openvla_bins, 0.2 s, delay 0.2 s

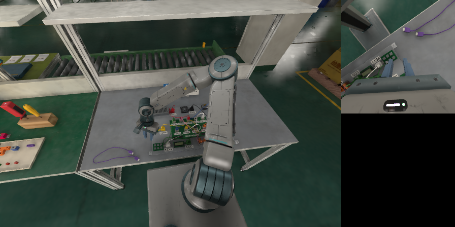R -126 136 750, -6 74 66, -94 -27 22, 27. Base. Camera 802, 0 -61 -79

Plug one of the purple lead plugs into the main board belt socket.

116 132 126 114 111 109 64 128 128 128
